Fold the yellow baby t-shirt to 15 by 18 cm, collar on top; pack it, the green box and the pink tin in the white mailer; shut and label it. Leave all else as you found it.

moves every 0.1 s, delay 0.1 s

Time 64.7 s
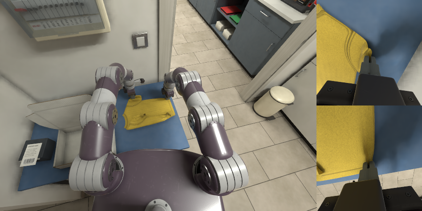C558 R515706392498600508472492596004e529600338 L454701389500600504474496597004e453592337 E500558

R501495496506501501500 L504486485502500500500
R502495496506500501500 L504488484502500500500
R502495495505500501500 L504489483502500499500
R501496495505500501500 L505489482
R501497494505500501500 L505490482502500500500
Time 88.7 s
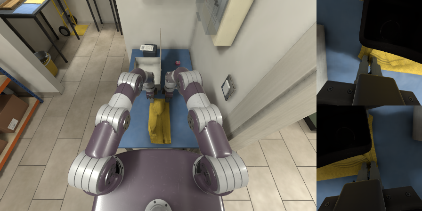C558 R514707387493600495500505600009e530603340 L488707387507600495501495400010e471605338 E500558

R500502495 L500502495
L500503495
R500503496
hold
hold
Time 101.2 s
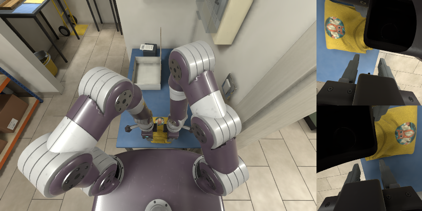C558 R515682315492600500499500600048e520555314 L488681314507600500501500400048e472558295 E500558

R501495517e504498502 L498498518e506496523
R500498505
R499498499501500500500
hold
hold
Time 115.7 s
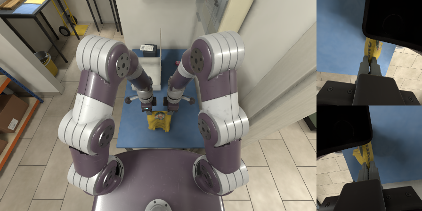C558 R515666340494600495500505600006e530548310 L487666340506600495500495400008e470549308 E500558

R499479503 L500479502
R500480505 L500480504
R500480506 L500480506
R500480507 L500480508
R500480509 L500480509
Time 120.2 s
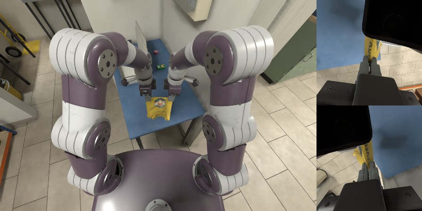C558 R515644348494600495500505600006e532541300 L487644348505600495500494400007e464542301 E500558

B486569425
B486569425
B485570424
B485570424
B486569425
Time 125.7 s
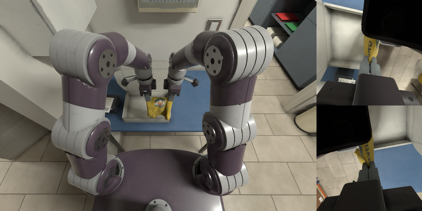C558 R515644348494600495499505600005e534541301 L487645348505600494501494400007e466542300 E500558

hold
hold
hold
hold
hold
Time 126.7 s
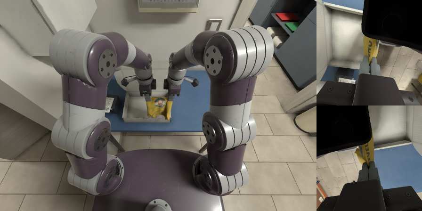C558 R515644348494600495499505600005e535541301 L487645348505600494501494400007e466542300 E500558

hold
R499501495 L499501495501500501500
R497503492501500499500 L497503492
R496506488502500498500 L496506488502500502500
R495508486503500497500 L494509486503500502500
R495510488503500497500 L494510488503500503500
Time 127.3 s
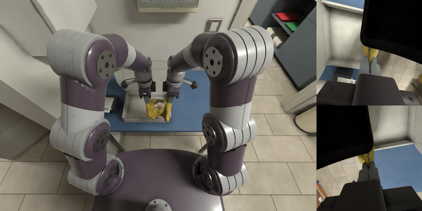C558 R514646345496600496499504600005e534541300 L486646345504600496501496400007e466542299 E500558

R495511491502500497500 L494511491502500503500
R495513494 L495513495502500502500
R494514497501500499500 L494514497
R494515498 L494515498
R494515498 L494516498
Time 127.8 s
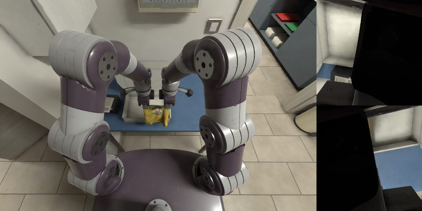C558 R511653341501600499499501600005e529542301 L483653341500600500501500400007e467542299 E500558

R496515498 L495516498
R497514499 L497514500
R498513502501500501500 L499512503501500499500
R500512506502500501500 L499512506502500499500
R501511510502500501500 L500511510
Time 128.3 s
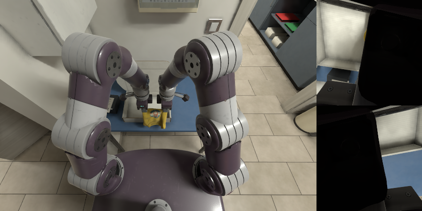C558 R509662341500600500499500600005e526546306 L481662341500600500501500400007e468546305 E500558

R500510513502500501500 L500510513502500500500
R500509515502501501500 L500509515502500500500
R501509516502501500500 L500509516503500499500
R501509515503500500500 L500509516
R500509515503500501500 L500509514502500500500
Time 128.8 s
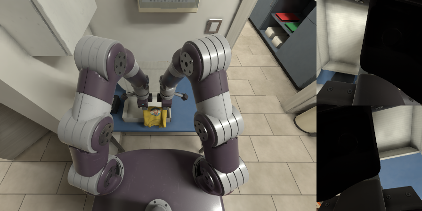C558 R509668349499600503499497600005e525552312 L481668349501600504501503400007e468552311 E500558

R501510514503500501500 L501510513503500500500
R501510513503500501500 L501510513503500499500
R500509513503500501500 L500510513503500499500
R500510512503501501500 L499510512503500500500
R500510512503501501500 L499510512503500500500
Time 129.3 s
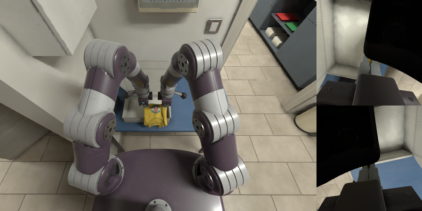C558 R509674358497600508499492600005e525558319 L481675357502600508501508400007e469559318 E500558

R501510512503500501500 L500509513503500499500
R501510513503500501500 L500510512503500499500
R501510512503500500500 L500510512503500499500
R500510512503500500500 L500510512503500500500
R500510512503501501500 L500510512503500500500
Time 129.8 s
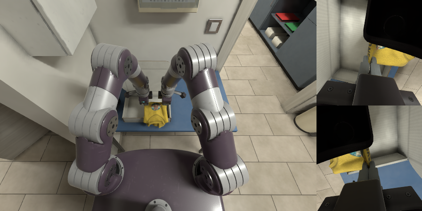C558 R509680364496599512500488599005e524563323 L481680364504599512501512401007e469563322 E500558

R501511512503500501500 L500511512503500499500
R500511512504500501500 L500511512503500499500
R500511511504501501500 L500511512504500499500
R501511511503501501500 L500511511504500500500
R501511512503500501500 L499511510503500500500
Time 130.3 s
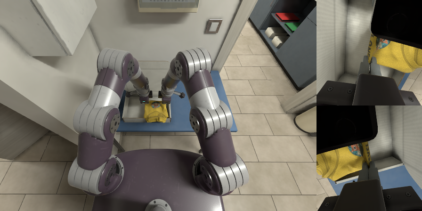C558 R509687372494598518501482598005e524571328 L481688372505598518502518402007e469571327 E500558

R500511512504500501500 L500511512504500499500
R500511511504500500500 L500511511504499499500
R501511510503500500500 L500511511
R500511511503500501500 L500511511503500500500
R500512511503501501500 L500512511504500500500
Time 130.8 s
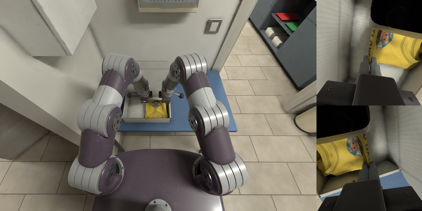C558 R509693378493597523501477597005e524577331 L481694378506597523503522403007e469577330 E500558

R501512510503501501500 L500512510504500499500
R501512509504500501500 L500512509503500499500
R500512507 L499512507
R500511505502500500500 L499511504502500500500
R501508503 L500508502
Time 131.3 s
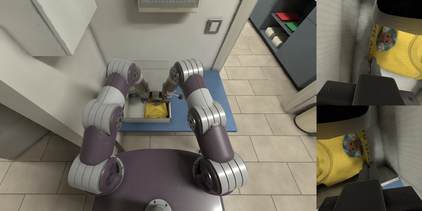C558 R509701383491596527501473596005e524585334 L481701383506596527503527404007e469585333 E500558

R501506501 L500506501
R501503500501501500500 L500502501501500500500
hold
R500500499500500500500
hold
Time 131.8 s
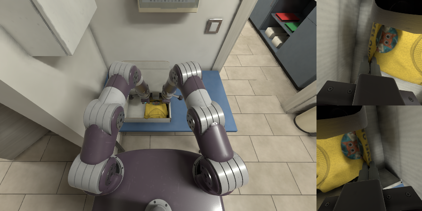C558 R509704385491595529502471596005e524588335 L481704385507595529503529404007e469588334 E500558

hold
R501502499 L500501500
R502503499500499500510 L500502500501500500506
R502502501501499500508 L500502502
R501501502502500500507 L500501503502499499507
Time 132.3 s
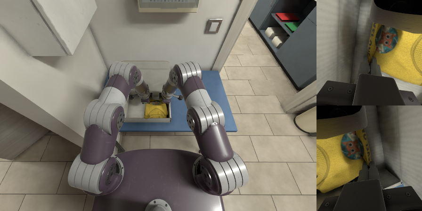C558 R509704385491595529501471596015e525589336 L481704385507595530503530405013e469589334 E500558

R500500503503501501500 L500500504504499499500
R500500504504501501506 L500500504504500499504
R501500505505500501500 L501500506504500499500
R500500506505500501500e501502502 L500500507505500499500e499506496
R500499506504501501500e501502502 L500499506504500499500e498505495
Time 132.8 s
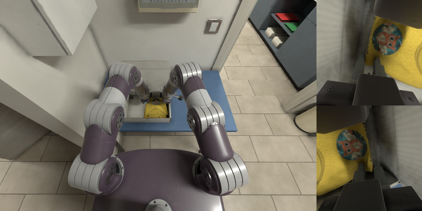C558 R509704388489593536503464593024e525589336 L481704388508593536504535407024e468589334 E500558

R501497505e500501502 L500497505503499499500e498504493
R500493504503500501500e501500502 L500493504503499499500e497501492
R500490502e500497500 L500489503503500499500e497497491
R500484500501500500500 L500484500501501500500
R500480498499500499500 L500481497499501501503
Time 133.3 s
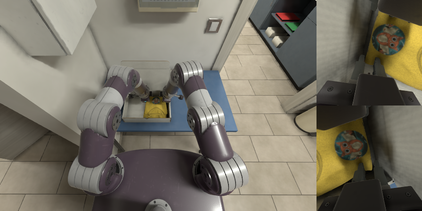C558 R509701389488591539504461592024e525587335 L481701389509591540505540408024e467589330 E500558

R500477495496500499500 L500477495496500501500
R500474492494499498506 L500474492494500502503
R500470488491499497500 L500469489491501502500
R499467484489499497506 L500466484489501502506
R499467482489499497500 L501467482489500503500
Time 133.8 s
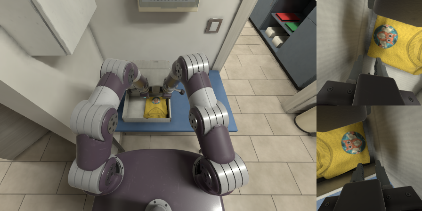C558 R509686386491595529502471596036e526573329 L481686386507595530503530405036e467575325 E500558

R499469481489499497504 L501469482489500503504
R500475484490499497500 L500475484489501502500
R500482488492500498500 L500482487491501502500
R500490493495500499500 L500490493
hold
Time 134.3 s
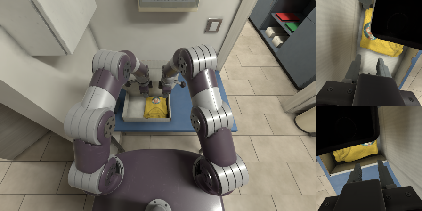C558 R509674379495599514499486599040e527565325 L481674379503599514501514401040e467568322 E500558

hold
hold
R507496491499503499500 L498495495499499500500
R514492483497507499500 L495490491499498500500
R521488475496511500500 L492483488499498500500
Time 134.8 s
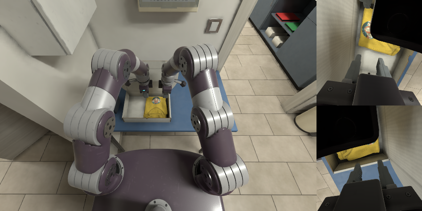C558 R511672375497599511502489599040e528562323 L480672377503599512502512401040e467565320 E500558

R528486470495514500500 L490480485498497500500
R531486468495515499500 L489478484497496500500
R531487469494515499500 L489478484497496501500
R530489471494515499500 L489479484497497501500
R531491472495516499500 L488479484497497500500
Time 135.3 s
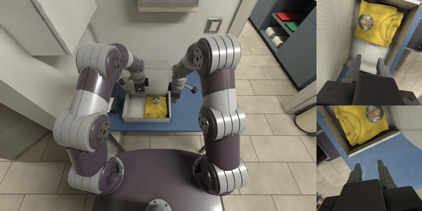C558 R525666362499600504525496597040e535553318 L475662370502600509508509401040e463557315 E500558

R531492474497516499500 L488478484498497500500
R532493474499516499500 L489478484498496501500
R532494475499516500500 L489478484497496501500
R532494477499516500500 L489478484497497500500
R533495478500516499500 L488478484497497500500
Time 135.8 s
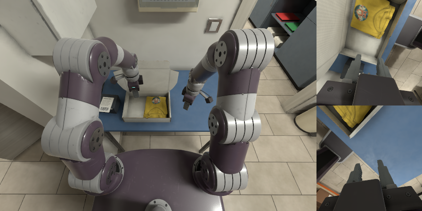C558 R543662348499600500556501583040e546545309 L468649361501600504515504401040e459547304 E500558

R532496478500516499500 L488478485497497501500
R530496480499515499500 L490480486498497501500
R526497484499513499500 L491483487498497500500
R521499488500510500500 L493487490498498500500
R515499492500507500500 L495490493499498500500
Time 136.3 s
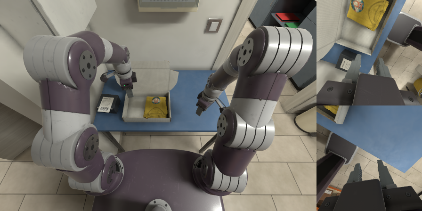C558 R558660339500600499575501567040e553542304 L463640355501600501520501402040e456543297 E500558

R508499495 L497495496
hold
R500499499500500499500
hold
hold
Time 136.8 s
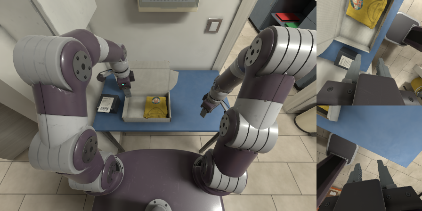C558 R562660337500600499579500562040e555542303 L462637353501600500522500402040e456541295 E500558

L500498499
R499495499e500494503 L500494499e501493503
R499487499e501487503 L500487499e501486503
R500480499e501480502 L499480499e500480502
R500475499e500477499 L499475499e500478500
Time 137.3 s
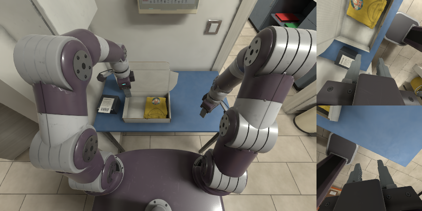C558 R562660336500600499579500562040e555542303 L462638353501600500522500402040e456541295 E500558

R500471499e499475496 L500471499e500476499
R500474499e500477498 L500475498e500478500
R500477499e500478500 L500477498e500479501
R499478499e500479501 L500478499e500479502
R499482499e501481504 L500482500e501480504
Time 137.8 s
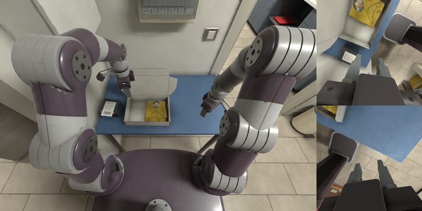C558 R562659337500600499579500562040e555540302 L462636353501600500522500402040e456540295 E500558

R500489499e501487506 L499489499e501486505
hold
hold
L500499499500500500500
hold
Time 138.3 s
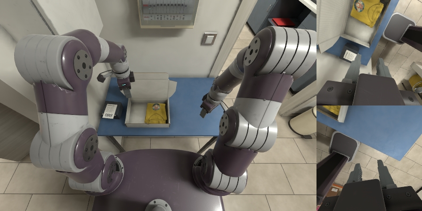C558 R562661336500600499579500562040e556542304 L462638353501600500522500402040e456541295 E500558

hold
B503500498
B511499493
B523497486
B535496478
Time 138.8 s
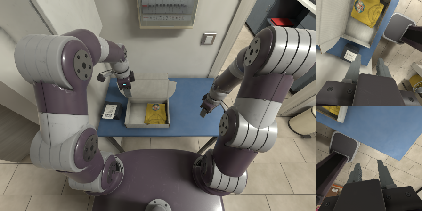C558 R562660337500600500579500562040e556542305 L462638353501600500522500402040e456541297 E500558

B545495472
B552494468
B556494466
B558493464
R500499498 B557493464
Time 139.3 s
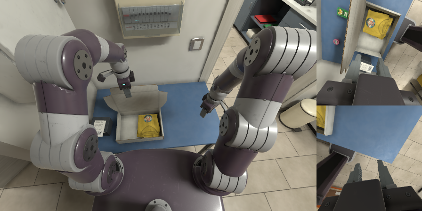C558 R562661336500600499579500562040e556542303 L462638353501600500522500402040e456541295 E500558

B552494467
B546495472
B537496477
B527497483
B515498490
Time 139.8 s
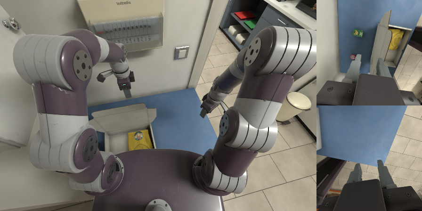C558 R562661335500600499579501562040e555542301 L462638352500600499522499402040e456541293 E500558

hold
hold
hold
hold
hold
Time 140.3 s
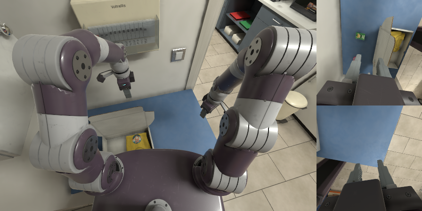C558 R562660336500600500579500562040e556542304 L462638353501600500522500402040e456541296 E500558

hold
hold
hold
L498507499
L496518502500500500503
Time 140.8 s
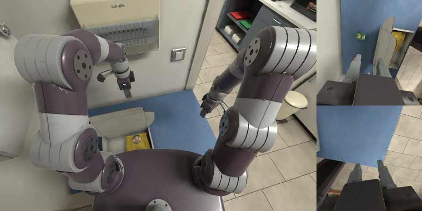C558 R562661336500600499579500562040e555542304 L462638353501600500522500402040e456542296 E500558

L494529505500501500500
L493536506
L493539506
L493539505501501501509
L493539506
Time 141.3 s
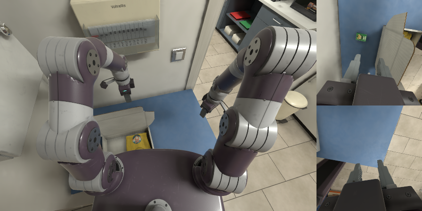C558 R562661337500600499579500562040e555542303 L459655355501600499521499402043e455549306 E500558

L494539508501500500509
L495539509
L495539509501500500509
L494540509
L495539508501500500507
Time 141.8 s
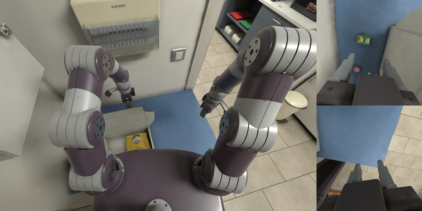C558 R562661336500600499579500562040e556542303 L456679361500600499520499402070e454566321 E500558

L496539507
L496540507501500500504
L497540506
L497539505501500500504
L498536505
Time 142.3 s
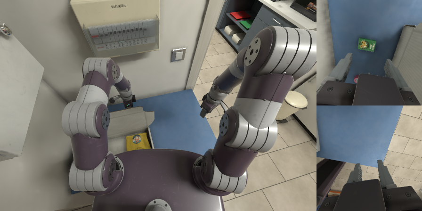C558 R562661336500600499579500562040e556542303 L454701364500600499520499402085e453585331 E500558

L498532503
L499524502
L499516501
L500508500
hold
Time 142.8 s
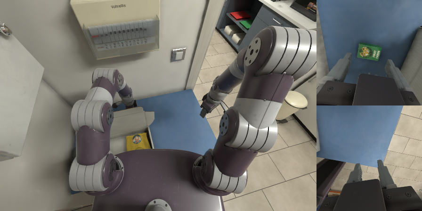C558 R562661336500600499579500562040e556542303 L453715366500600499520499402085e452596334 E500558

hold
hold
L499504499
L499509499
L500514499
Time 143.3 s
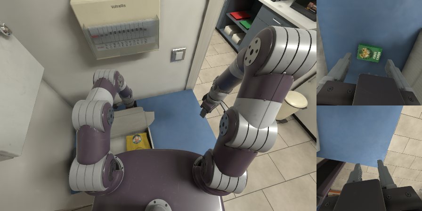C558 R562661336500600499579500562040e556542303 L453717366500600500520500402085e452598334 E500558

L500518499501500500497
L500518500
L500516499
L500512499
L499509499
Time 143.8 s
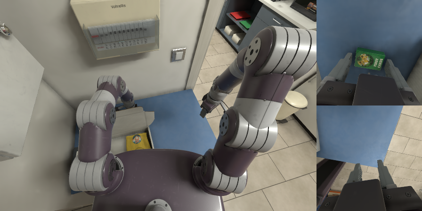C558 R562661336500600499579500562040e556542303 L453726366500600500520500402082e452605335 E500558

hold
hold
L500499499
L500499499500501501495
hold
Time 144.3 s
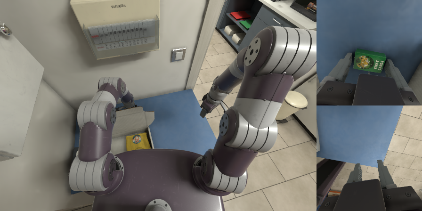C558 R562661336500600499579500562040e556542303 L453728366500600500520500402077e452607336 E500558

L500499500500500500495
hold
L500499499500500500495
hold
L500499499500500500495
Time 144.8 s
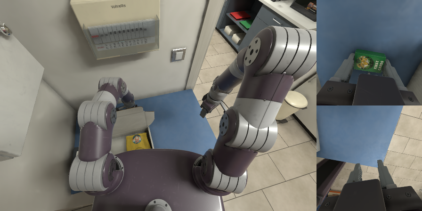C558 R562661336500600499579500562040e556542303 L453728366499600500519500402068e452607336 E500558

hold
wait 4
L500490498
L500478498
R500499499 L500466497
L499458496
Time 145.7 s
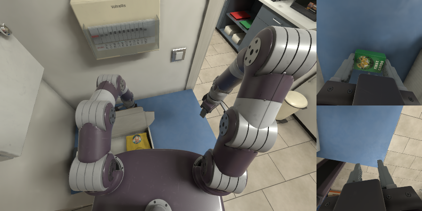C558 R562661336500600499579500562040e556542303 L453719366500600501519501402067e452599334 E500558

L499456495500500499500
L499455495
L498455494
L498455494
L498455493
